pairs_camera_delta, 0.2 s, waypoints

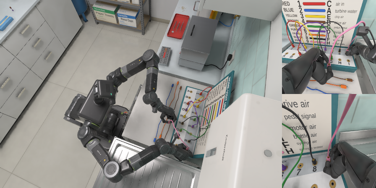R 299 355 1086, 51 0 86, 66 64 -39, 8, tips 19 30 106, 18 62 107, 7 44 65, -10 42 57, -23 41 51. L 184 190 1097, 13 88 46, -99 12 6, 2, tips 17 -34 106, 18 -57 108, 6 -45 62, -10 -44 56, -22 -42 51. Base. Camera 1222, -7 -43 -90

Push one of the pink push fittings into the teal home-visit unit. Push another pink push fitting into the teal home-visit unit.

R: position x=-15 y=+2 z=-13 rotation rx=+0.2 ry=+0.1 rz=-0.4 grip=-1 thumb thumb_x=-2 thumb_y=+1 thumb_z=+0 index index_x=-1 index_y=+1 index_z=+0 middle middle_x=+0 middle_y=-1 middle_z=+7 ring ring_x=+0 ring_y=-3 ring_z=+4 little little_x=+1 little_y=-1 little_z=+3 | L: position x=+0 y=+1 z=+1 rotation rx=+0.9 ry=-0.5 rz=+0.0 grip=-2 thumb thumb_x=+2 thumb_y=-11 thumb_z=-5 index index_x=+2 index_y=+12 index_z=-7 middle middle_x=+0 middle_y=-1 middle_z=-1 ring ring_x=+0 ring_y=+0 ring_z=+0 little little_x=+0 little_y=+0 little_z=+0 | base forward=+0 left=+1 turn_left=+0.0
